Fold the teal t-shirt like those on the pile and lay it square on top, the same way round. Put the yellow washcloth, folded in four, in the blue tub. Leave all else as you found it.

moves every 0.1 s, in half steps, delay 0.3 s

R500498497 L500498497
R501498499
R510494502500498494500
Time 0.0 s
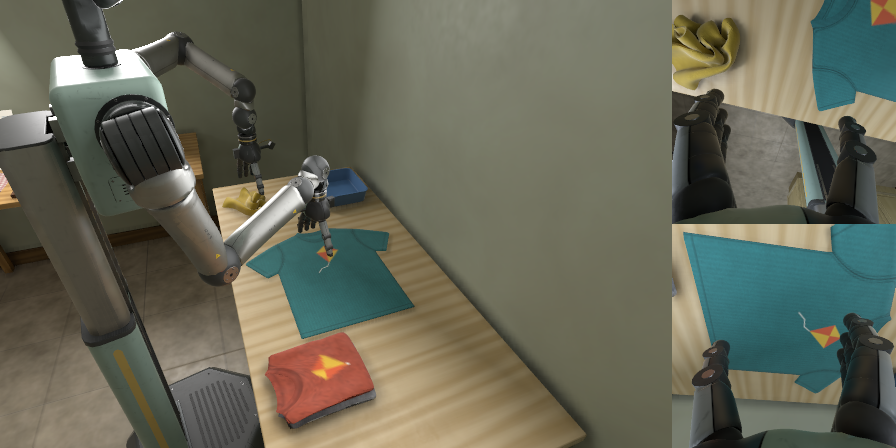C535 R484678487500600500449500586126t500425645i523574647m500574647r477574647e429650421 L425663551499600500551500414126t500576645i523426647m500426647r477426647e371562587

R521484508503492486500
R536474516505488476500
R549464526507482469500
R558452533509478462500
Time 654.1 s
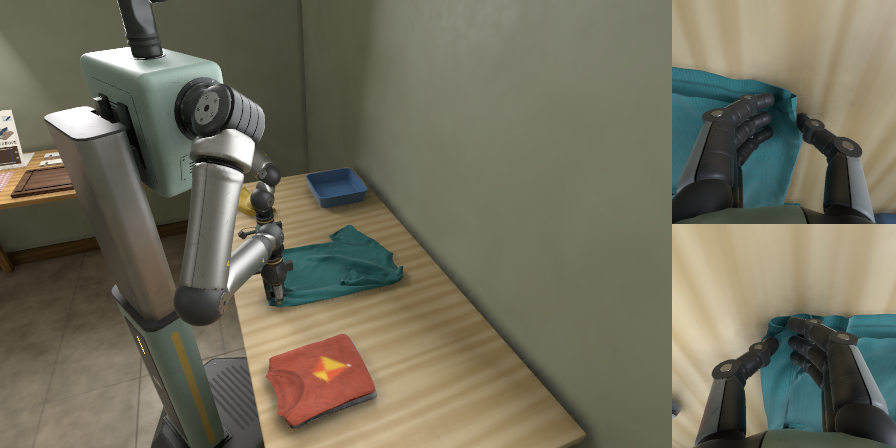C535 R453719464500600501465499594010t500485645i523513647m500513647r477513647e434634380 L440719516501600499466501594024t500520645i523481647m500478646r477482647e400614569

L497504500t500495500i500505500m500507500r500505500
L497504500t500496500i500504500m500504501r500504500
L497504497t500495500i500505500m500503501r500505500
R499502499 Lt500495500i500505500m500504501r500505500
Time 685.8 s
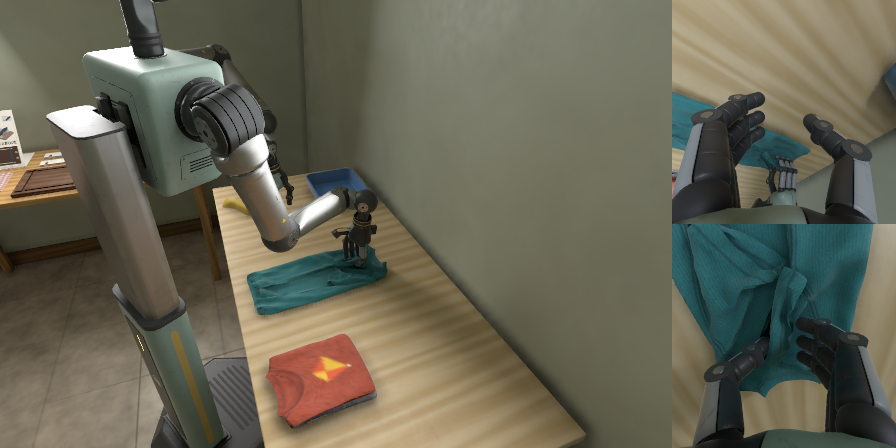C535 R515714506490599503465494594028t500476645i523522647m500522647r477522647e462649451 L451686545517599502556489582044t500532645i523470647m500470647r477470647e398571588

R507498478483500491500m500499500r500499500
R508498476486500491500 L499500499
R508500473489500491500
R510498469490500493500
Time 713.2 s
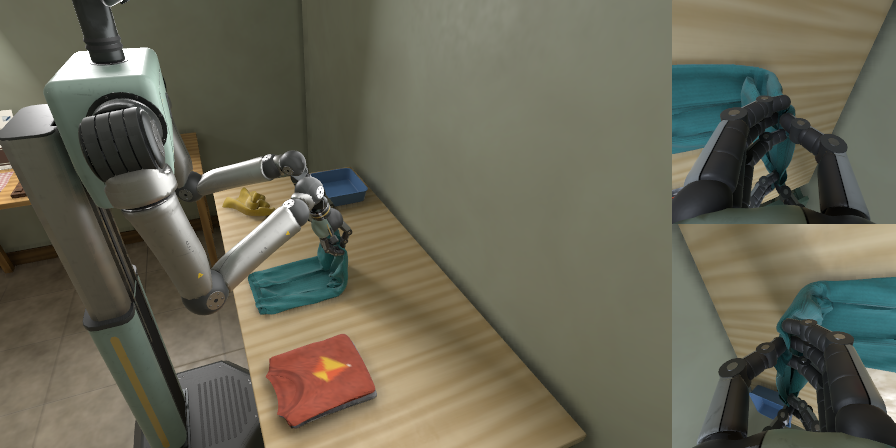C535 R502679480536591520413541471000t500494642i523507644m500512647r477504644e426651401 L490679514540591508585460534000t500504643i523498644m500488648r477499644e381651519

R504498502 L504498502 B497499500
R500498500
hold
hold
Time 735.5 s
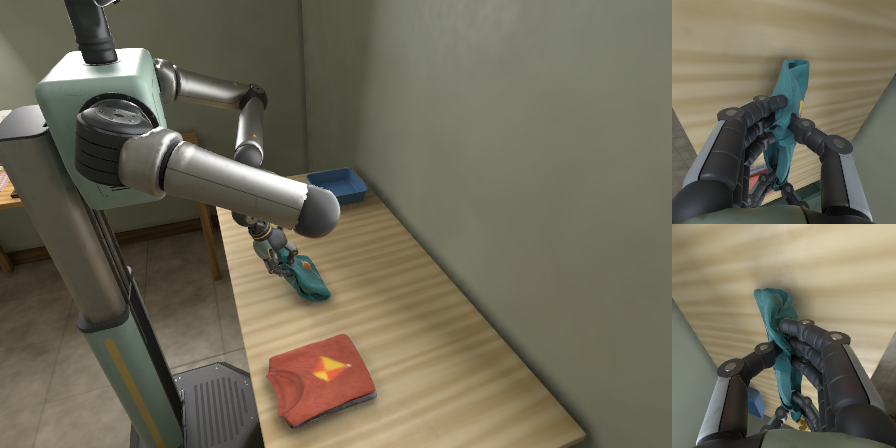C535 R464683464534592520412539471001t500493643i523505644m500512646r477506645e488593400 L452683496539592507586461534005t500510643i523495645m500487647r477493645e432591559

R533462513500500497500e512438508 L532462511502500496500e514436501
R533462513502500496500e508450500 L533462513e503450506
R533464513e506464492 L533464513502500496500e495464513
R535462514502502496500 L538464514
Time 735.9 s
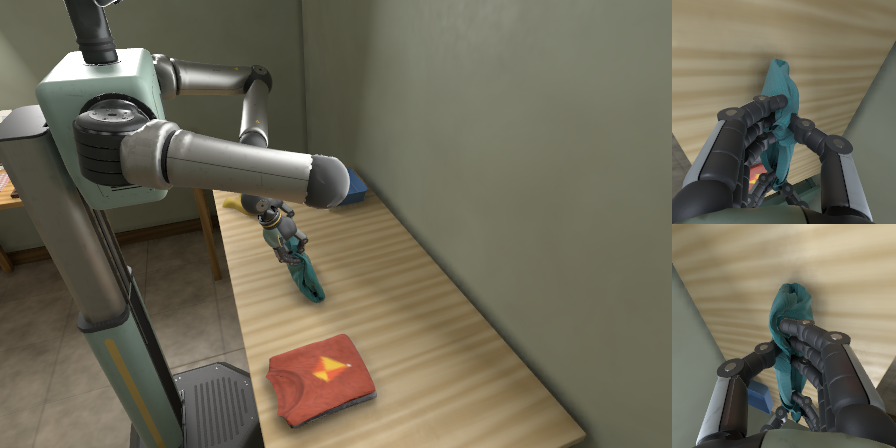C535 R472675467536591520413541471001t500493643i523505644m500512646r477506645e492580403 L460675499541591508585459534005t500510643i523495645m500487647r477493645e436577559

R536464513 L538464514502500496500
R540464514502500496500 L540464514
R543462517 L542464516
R545462516502500496500 L545462516502500496500
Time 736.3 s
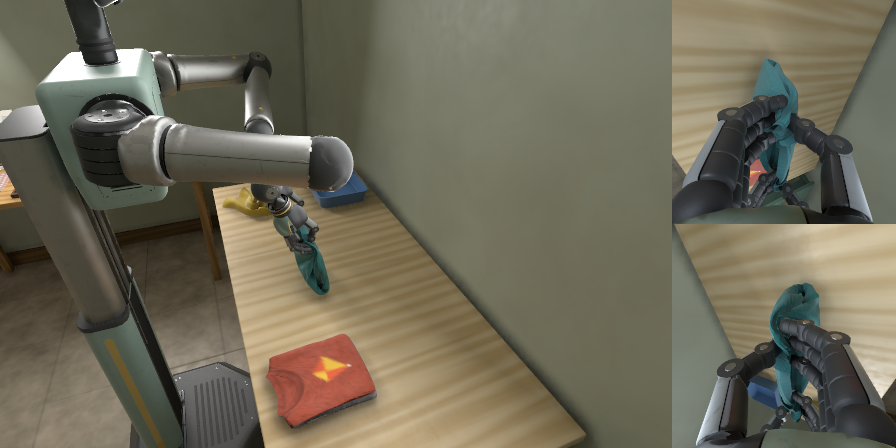C535 R480667469539590521414543472001t500493643i523505644m500512646r477506645e493573401 L468668502543590509584456534005t500509643i523495645m500487647r477493645e435570561

R545466516 L546464517
R543470517 L545470516502500496500
R543474517502500496500 L543474517
R539480513 L539480516
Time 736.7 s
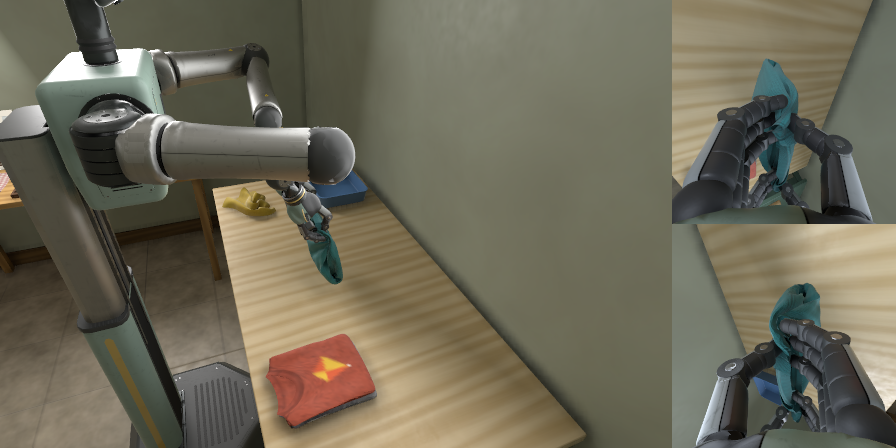C535 R490660473541589522415545472001t500493643i523505644m500512646r477506645e493568398 L478660506545589510583455533005t500509643i523495645m500487647r477493645e433565564

R536484513 L535484514
R532488511 L532488511e499492501
R529490511 L531490513501498499500e500490497
R526492511 L528492510
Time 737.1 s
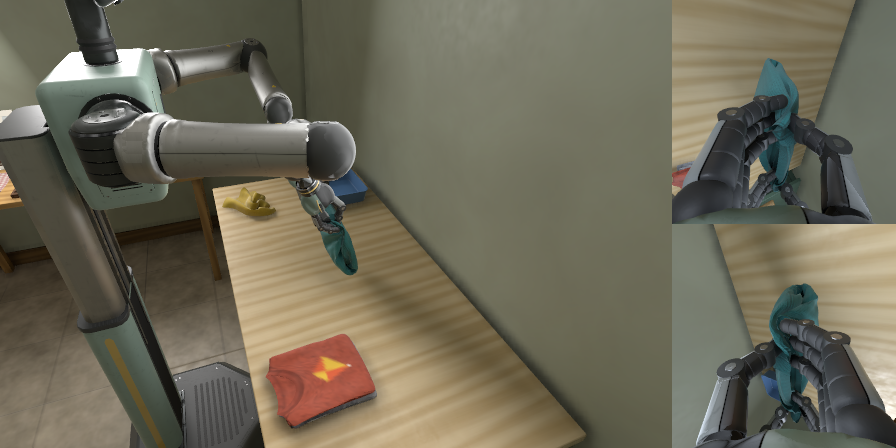C535 R500656477542588522416547473001t500493643i523505644m500512646r477506644e493565396 L487656509546588510582454533005t500509643i523495645m500487647r477493645e432562565

R524494508 L524494508
R513496505e500492503 L513496505
Re500494503
R497498500 L497498500
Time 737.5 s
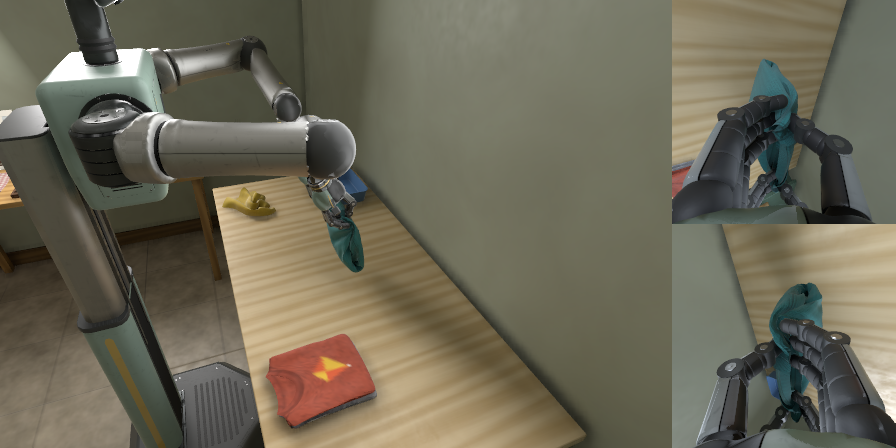C535 R506654479542588522416547473001t500493643i523505644m500512646r477506644e493565396 L494654512546588511582453534005t500509643i523495645m500487647r477493645e432561565

hold
hold
hold
hold
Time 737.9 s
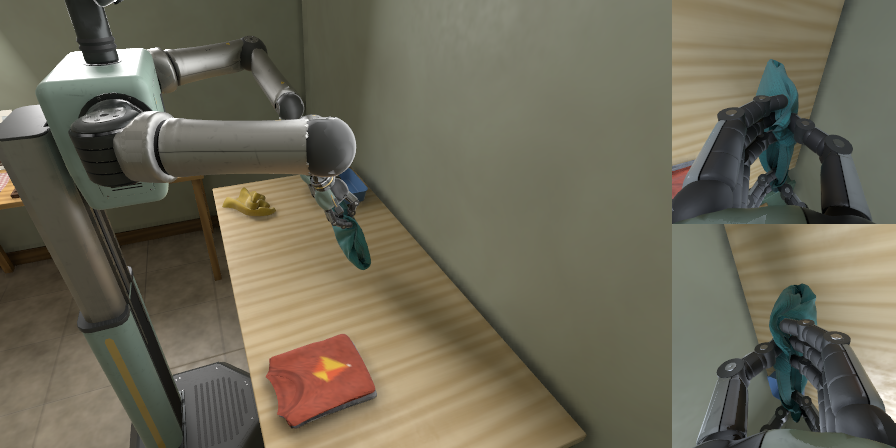C535 R507654479542588522416547473001t500493643i523505644m500512646r477506644e493564396 L495654512546588511582453534005t500509643i523495645m500487647r477493645e432561565

R499496499 L497496500
hold
hold
hold
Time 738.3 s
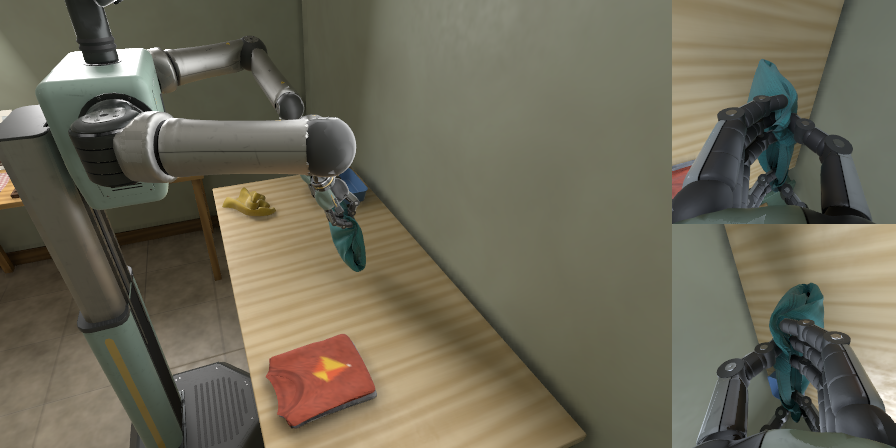C535 R507654479542588522416547473001t500493643i523505644m500512646r477506644e493564396 L495654512546588511582453534005t500509643i523495645m500487647r477493645e432561565

hold
hold
hold
hold
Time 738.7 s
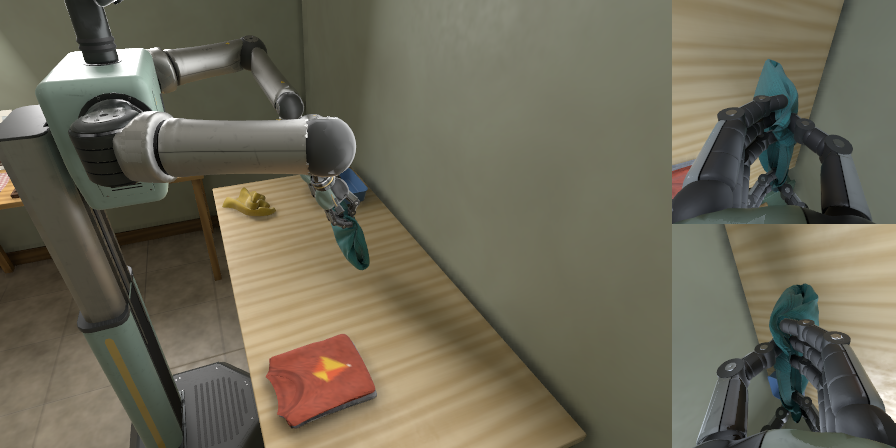C535 R507654479542588522416547473001t500493643i523505644m500512646r477506644e493564396 L495654512546588511582453534005t500509643i523495645m500487647r477493645e432561565

hold
hold
hold
hold
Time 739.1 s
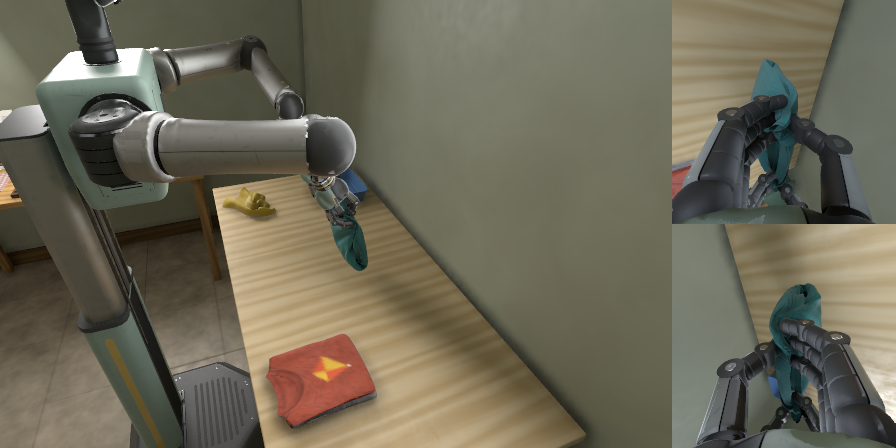C535 R507654479542588522416547473001t500493643i523505644m500512646r477506644e493564396 L495654512546588511582453534005t500509643i523495645m500487647r477493645e432561565

hold
hold
hold
hold
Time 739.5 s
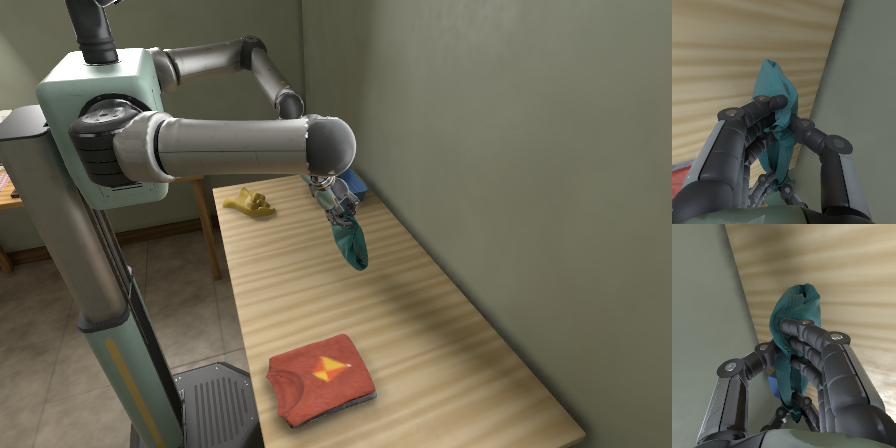C535 R507654479542588522416547473001t500493643i523505644m500512646r477506644e493564396 L495654512546588511582453534005t500509643i523495645m500487647r477493645e432561565

B500498500
B499491500
L497498497 B498481500
B496470501
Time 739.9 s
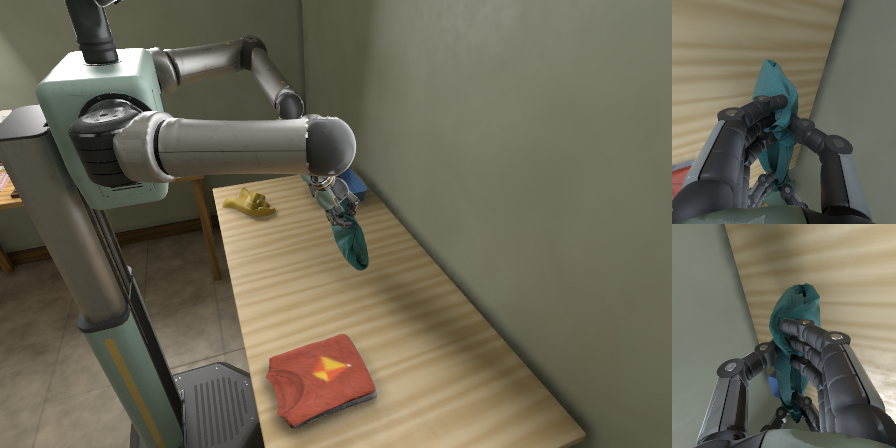C535 R507654479542588522416547473001t500493643i523505644m500512646r477506644e493564396 L495654512546588511582453534005t500509643i523495645m500487647r477493645e432561565

B495461501
B494453501
B494446501
B494441501
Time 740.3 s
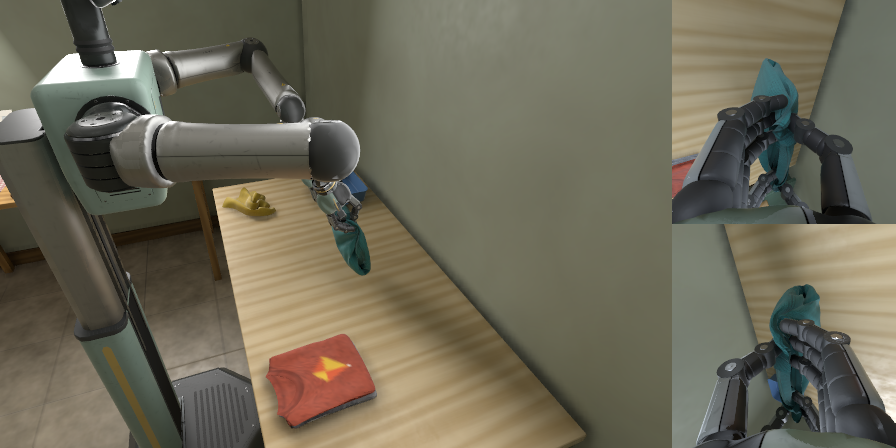C535 R509654468542588522416547472001t500493643i523505644m500512646r477506644e496564384 L497654501546588510582453534005t500509643i523495645m500487647r477493645e435561553

B493438501
B492435501
B492435501
B493435501
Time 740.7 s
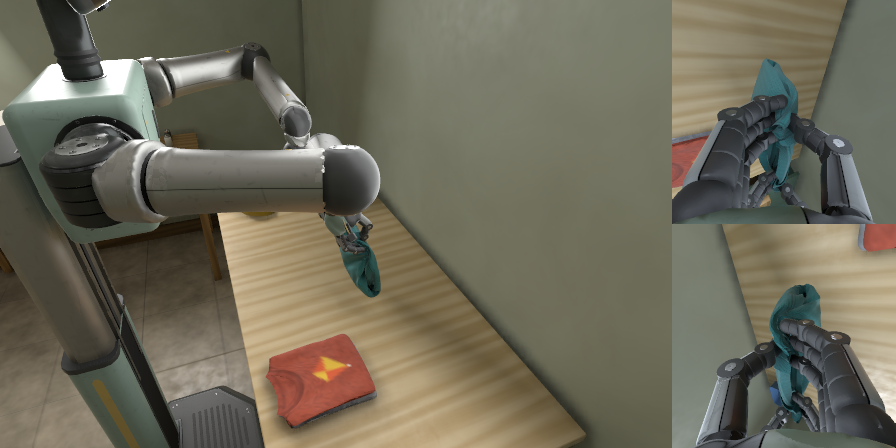C535 R516654444542588522416547472001t500493643i523505644m500512646r477506644e502564361 L503654477546588511582453534005t500509643i523495645m500487647r477493645e440561529

B493437501
B493441501
B493446501
B495454501
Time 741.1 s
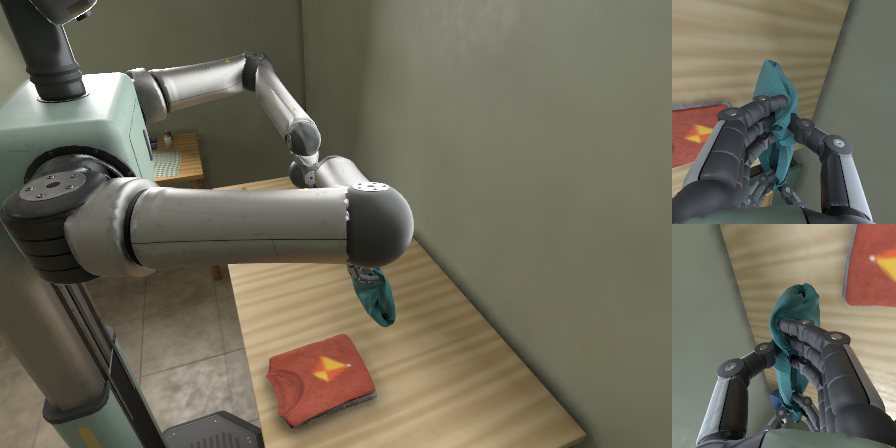C535 R522654416542588523416547472001t500493643i523505644m500512646r477506644e509564334 L509654449546588511581453534005t500509643i523495645m500487647r477493645e447561502

B496462501
B497471500
B497480500
B499491500
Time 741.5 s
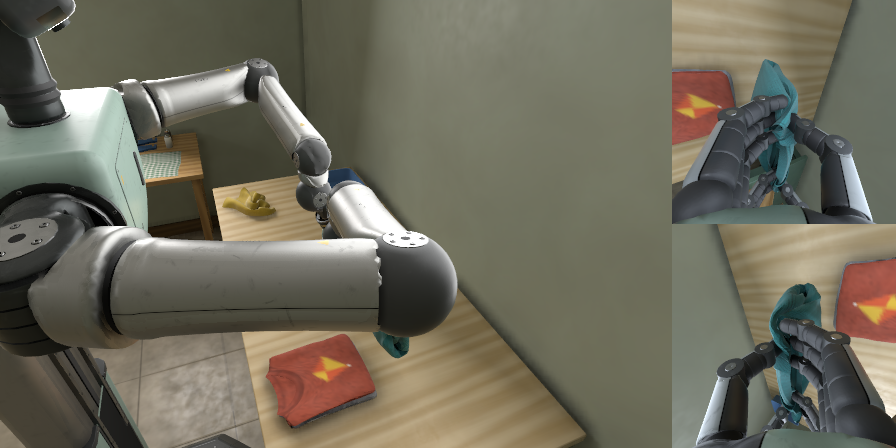C535 R527654396542588523416547472001t500493643i523505644m500512646r477506644e514564314 L514654429546588512581453534005t500509643i523495645m500487647r477493645e451561482

R496498504
hold
hold
hold
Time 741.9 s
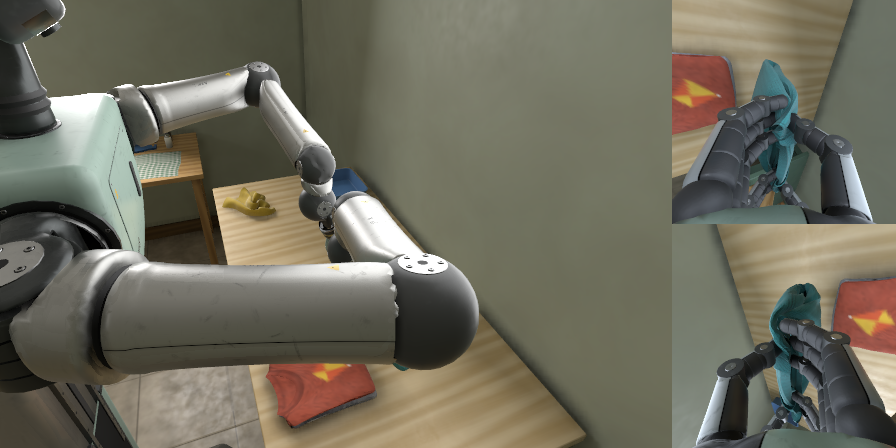C535 R528654391542588523416547472001t500493643i523505644m500512646r477506644e515564309 L516654424546588511581453534005t500509643i523495645m500487647r477493645e453561477

hold
hold
hold
hold
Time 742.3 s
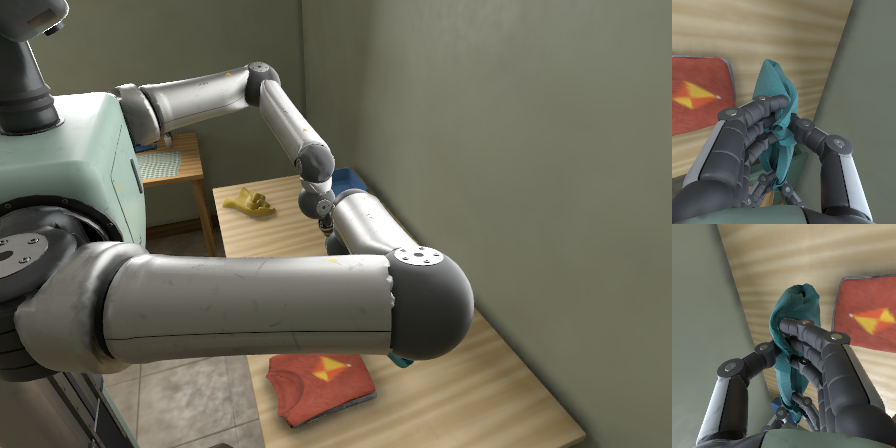C535 R528654392542588523416547472001t500493643i523505644m500512646r477506644e515564309 L516654425546588511581453535005t500509643i523495645m500487647r477493645e453561477

hold
hold
hold
hold
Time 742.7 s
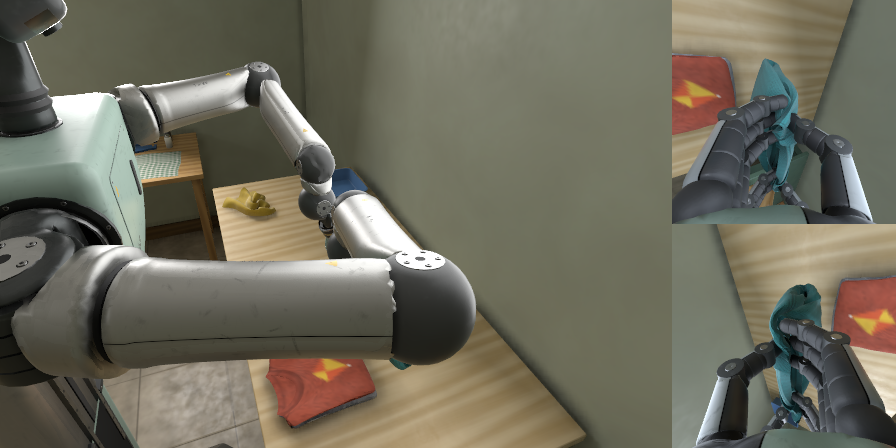C535 R528654392542588523416547472001t500493643i523505644m500512646r477506644e515564309 L516654424546588511581453534005t500509643i523495645m500487647r477493645e453561477

hold
hold
hold
hold
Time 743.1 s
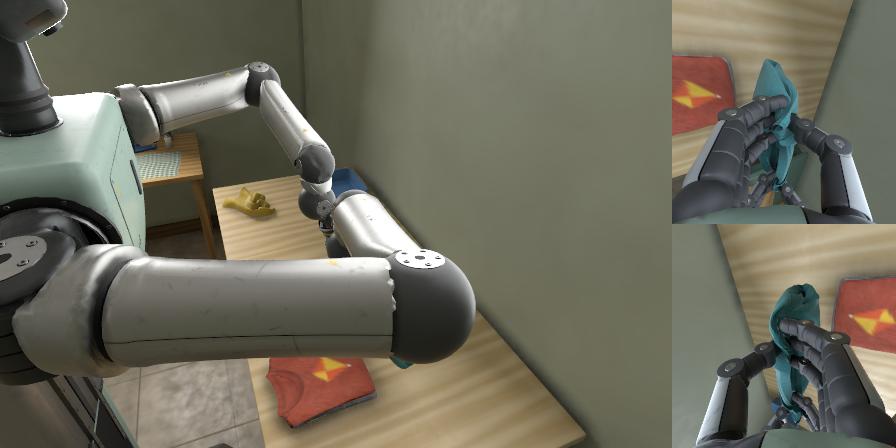C535 R528654392542588523416547472001t500493643i523505644m500512646r477506644e515564309 L516654424546588511581453534005t500509643i523495645m500487647r477493645e453561477

hold
hold
R485506492 L485506492
R471512486 L474512486
R465516483500502497500 L468516486500502497500
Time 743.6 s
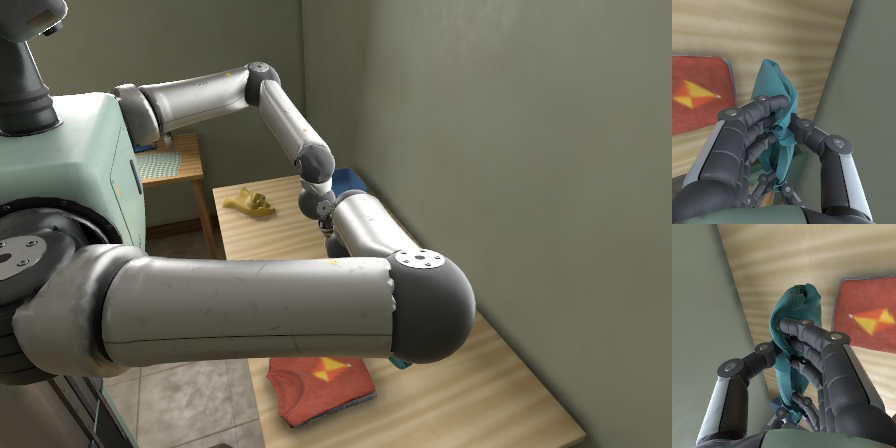C535 R528654392542588523416547472001t500493643i523505644m500512646r477506644e515564309 L516654425546588511581453534005t500509643i523495645m500487647r477493645e453561477

R467518485 L469516487
R468520486 L469520487
R469520487 L471520486
R472520488501502499500 L472520488501500499500
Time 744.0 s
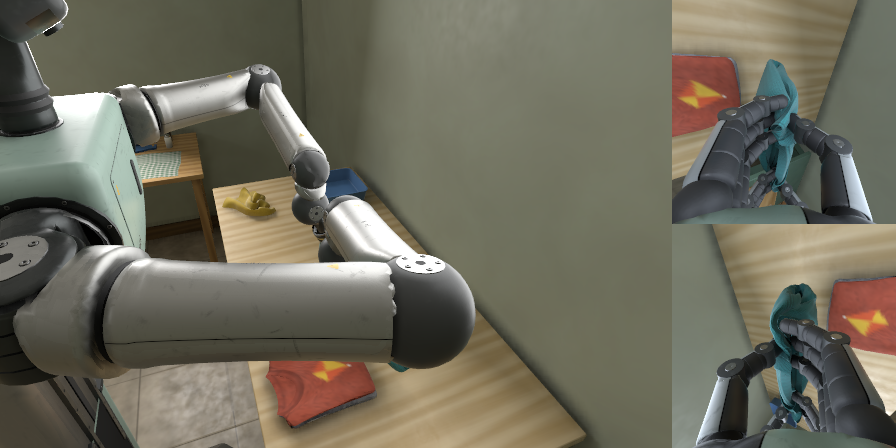C535 R523657389543587522417548473001t500493643i523505644m500512646r477506644e515566309 L511657422547588511581452534005t500509643i523495645m500487647r477493645e453563477

R472520488 L472520488
R472520488500500497500 L472522488500500497500
R472522490 L472522488
R471524489 L471524489
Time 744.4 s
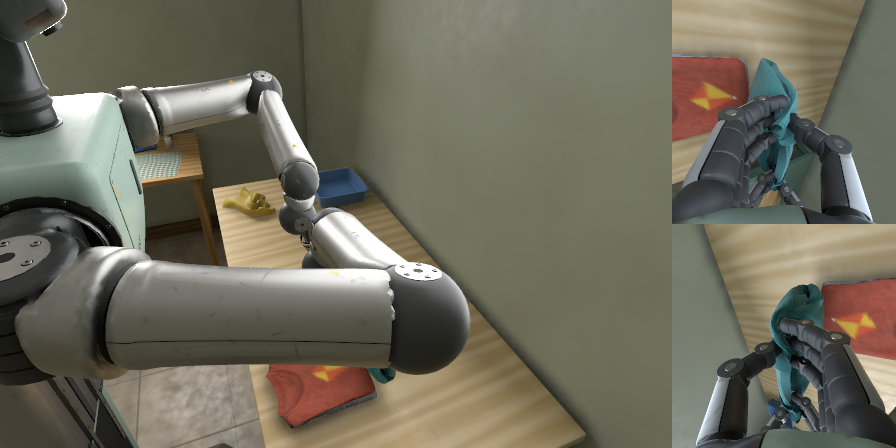C535 R517662387544587523417549473001t500493643i523505644m500512646r477506644e515570310 L505662420547587511581452533005t500509643i523495645m500487647r477493645e454567476

R471524489 L471524489501500499500
R469526487501500499500 L469524487
R465526486 L468526486500500497500e506518489
R464526484500500497500 L465526486
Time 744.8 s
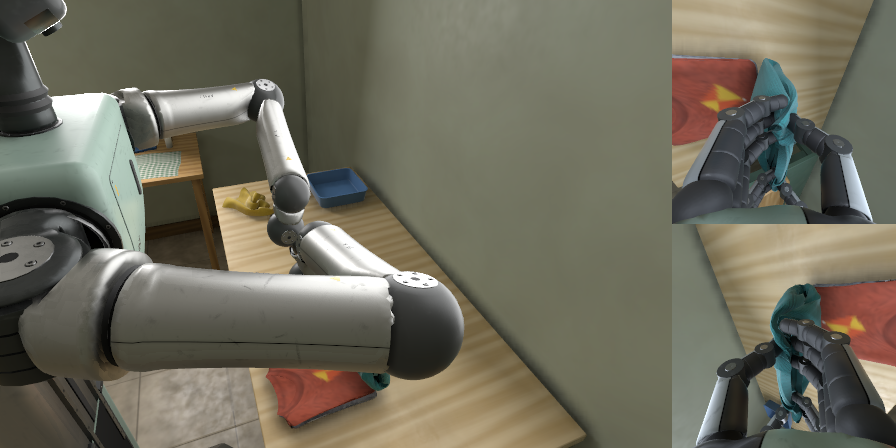C535 R512667385545587523417549473001t500493643i523505644m500512646r477506644e515574311 L499667418549587511580451534005t500509643i523495645m500487647r477493645e455571474

R464526484500500497500e497520517 L464526484
R462526486 L464526484501500499500
R464524487 L468524486
R468524486500500497500 L469524487501500499500
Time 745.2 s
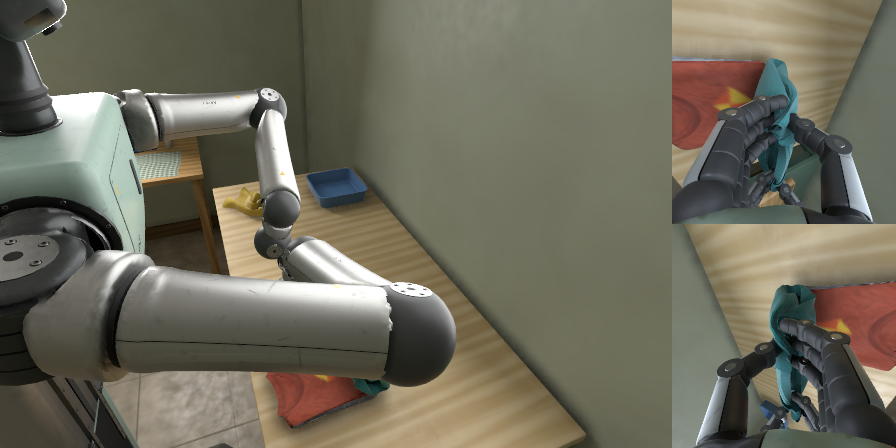C535 R505673382546586523418551473001t500493643i523505644m500512646r477506644e514579314 L493673415550586512580449533005t500509643i523495645m500487647r477493645e456576471

R469526487 L469526487500500497500
R469526487 L469526487
R471524489501500499500 L471524489501500499500
R471524489502500496500 L474524489503500497500
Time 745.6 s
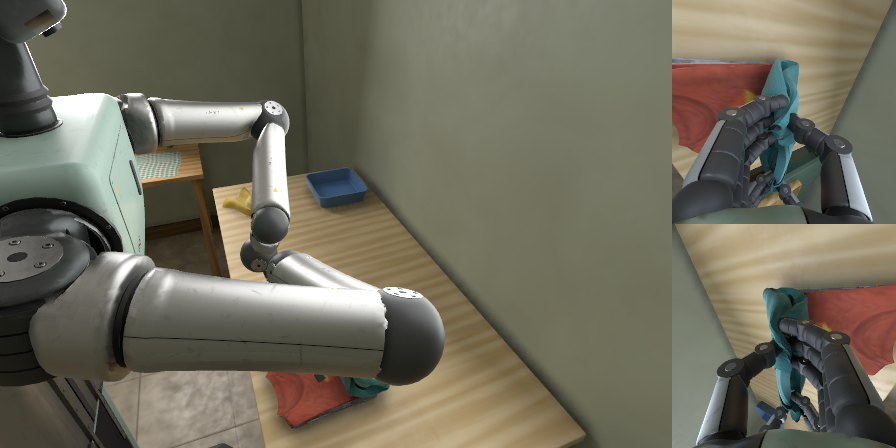C535 R498679379547585523419552474001t500493643i523505644m500512646r477505644e513585317 L486679412551585512579448533005t500509643i523495645m500487647r477493645e458582468

R472524488 L475524488
R472524488 L474524489500500497500
R471526489500500497500 L472526488500498497500
R472526490 L474526489e501526480
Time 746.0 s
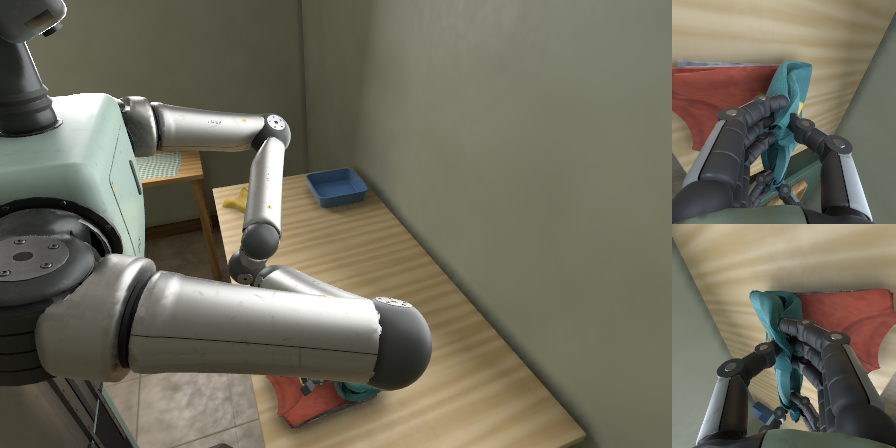C535 R492685377548584524420553474001t500493643i523505644m500512646r477505644e511591320 L481685410552584513578447532004t500509643i523495645m500487647r477493645e458589464

R475526491501502499500 L475526491501500499500e501522483
R474526489501502499500 L474526489e498524486
R471528489 L474526489500500497500e495528486
R475526491500500497500 L475526491
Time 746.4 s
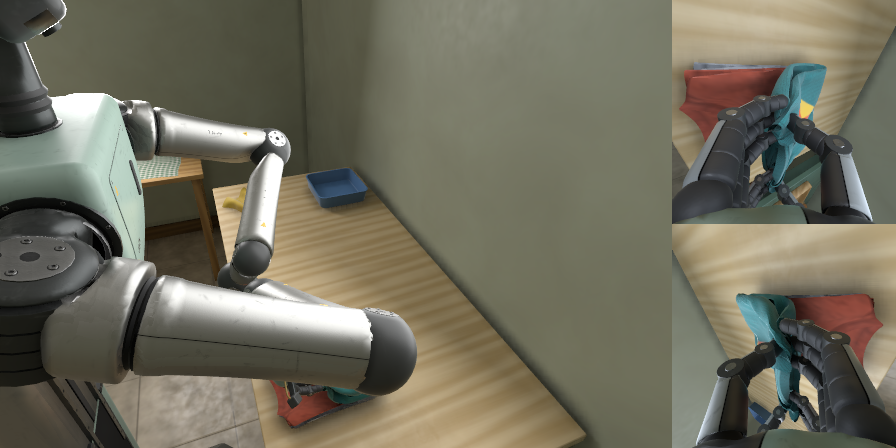C535 R487691374549584524420554474001t500493643i523505644m500512646r477505644e508598322 L476691408553584513577446533004t500509643i523495645m500487647r477493645e458595460

R478524491e489524500 L478526491
R483514494e496512496 L485516492501500499500
Re500502497
R496498498
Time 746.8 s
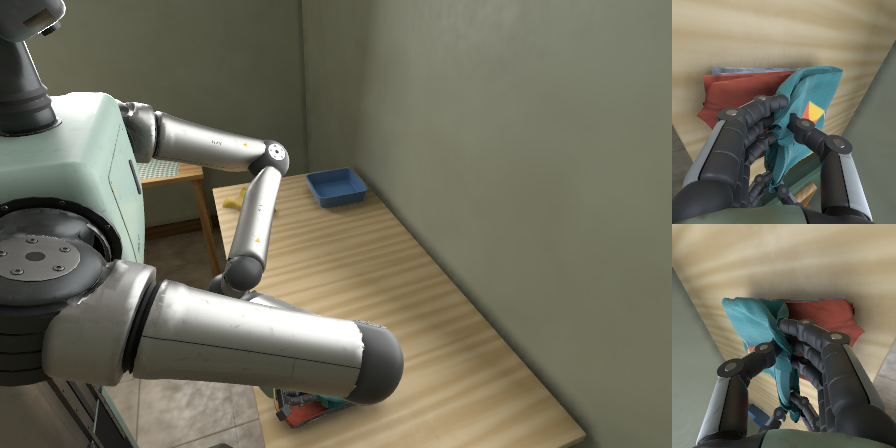C535 R482697372550583524421555475001t500493643i523505644m500512646r477505644e505605322 L471697406554583513577445532004t500509643i523495645m500487647r477493645e457601457

hold
hold
hold
hold
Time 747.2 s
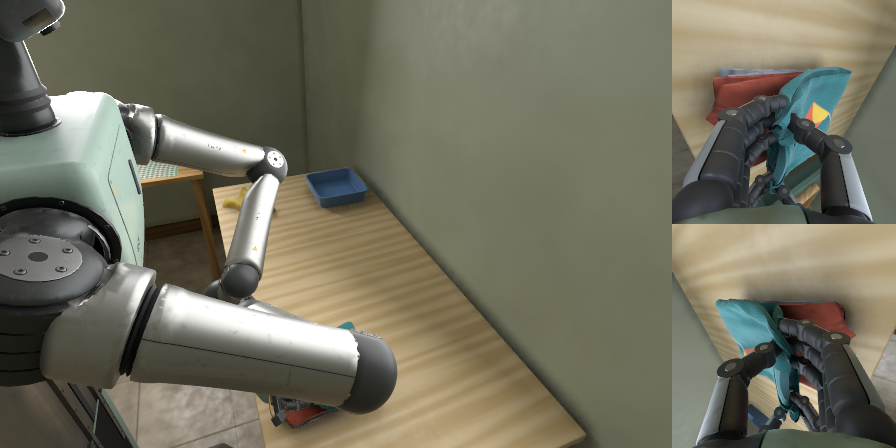C535 R481699372550583524421556475001t500493643i523505644m500512646r477505644e504606322 L470699405555583514576444532004t500509643i523495645m500487647r477493645e456603456

R489508497501500499500e498508491 L489506494
R481516491e492518486 L481516491e487524498
R479518489502500496500e492518494 L479518489500500497500e480532502
R480516494e494508508 L482514492e481528504
R482514495 L485514495500500497500e486518499
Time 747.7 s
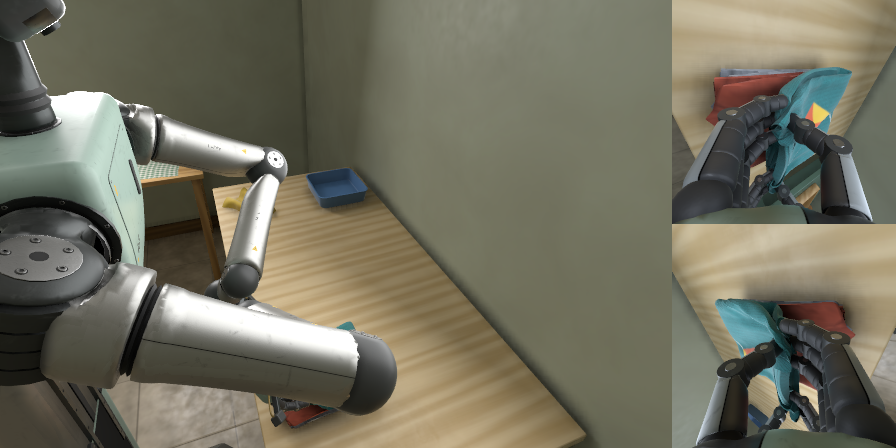C535 R479700371551583525421556475001t500493643i523505644m500512646r477505644e503609320 L468700405554583514577444532004t500509643i523495644m500487647r477493645e455606456

R485512495501500499500 L487512495500500497500e492512497
R489510497 L489510494e492508497
R490508498 L490508495501500499500e496506498
R492508497 L492508497e500502497
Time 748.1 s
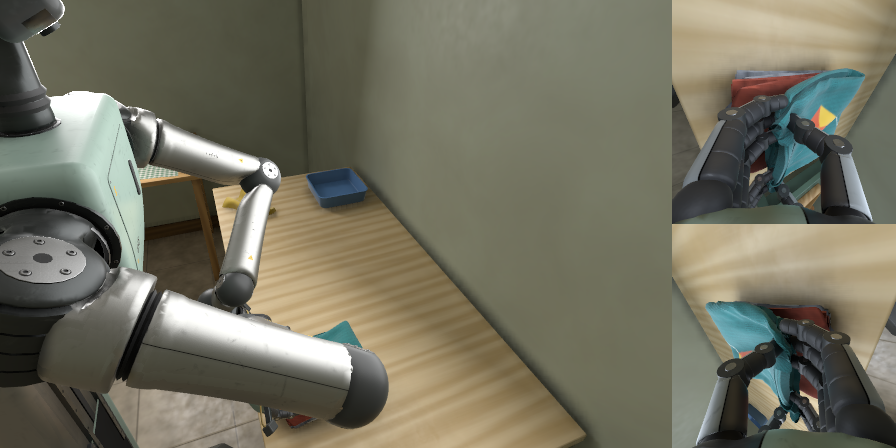C535 R476704370552582525422557476001t500493643i523505644m500512646r477505644e501612320 L465704403556582514575443532004t500509643i523495644m500487647r477493645e451612457

R493506498500500497500 L493506498500500497500
L496502498
R496500498 L496498498500500500500
L497498497
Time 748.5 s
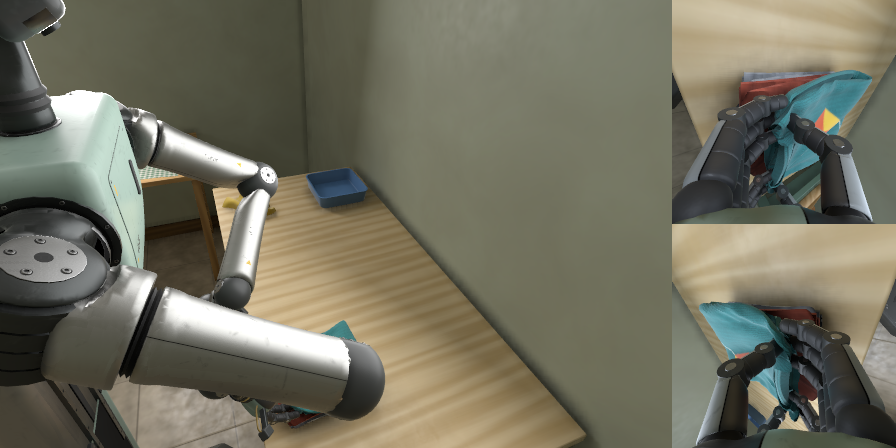C535 R475706369553581526422558476001t500493643i523505644m500512646r477505644e500612323 L464706403557581515575442532004t500509643i523495644m500487647r477493645e450613456

hold
hold
hold
hold
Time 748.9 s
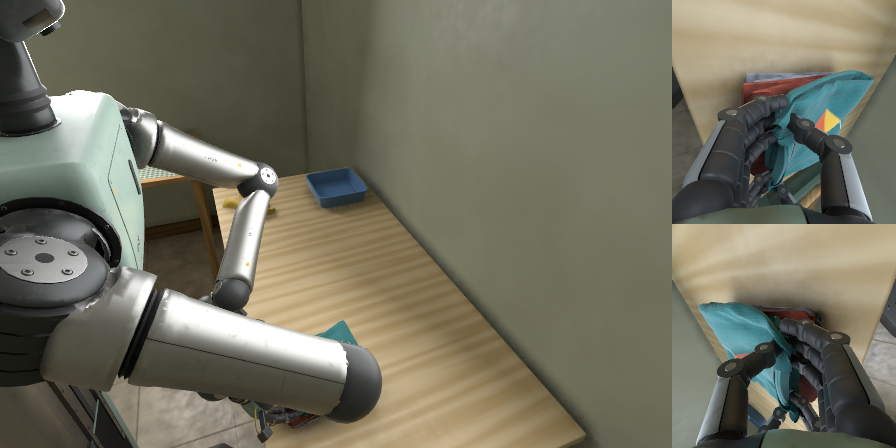C535 R474706369553580526423559476001t500493643i523505644m500512646r477505644e500613323 L464706403557581515575442532004t500509643i523495644m500487647r477493645e450613456

R494498497498500504500t500507497 L494498497498500504500t500493497i500501500m500508497
R492496497497500508500t500504498i500501500m500494498r500501500 L492498497497500508500t500494498i500501500m500507498r500502499
R492496497497500511500t500497501i500505502m500498500r500505502 L489496497497500511500t500496499i500498501m500506499r500500499
R490496495495498513500t500494502i500507502m500501500r500507502 L489496497497502511500t500501500i500495501m500503499r500497500
R489496497495498513500t500490502i500510502m500504500r500510502 L489498497495502510500t500507501i500490501m500498499r500492501
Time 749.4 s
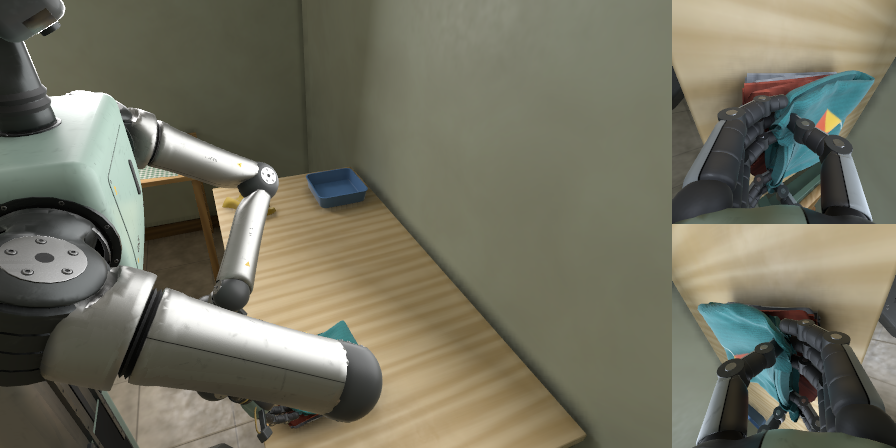C535 R474706369552582525422557475001t500493643i523505644m500512646r477505644e501611323 L463706402555582514576444532005t500509643i523495645m500487647r477493645e451611456

R489496497495500513500t500493502i500504501m500501500r500504501 L490498495495500510500t500504501i500494501m500501499r500495501
R490498495495500510500t500493501i500505500m500504500r500505500 L490498495497500511500t500507501i500493501m500497499r500494501
R490498495495500510500t500495500i500505500m500505500r500504500e510484490 L490496495497502511500t500509501i500494501m500495500r500494501
R490496495497500511500t500496500m500504500r500504500e509486481 L489498497497502511500
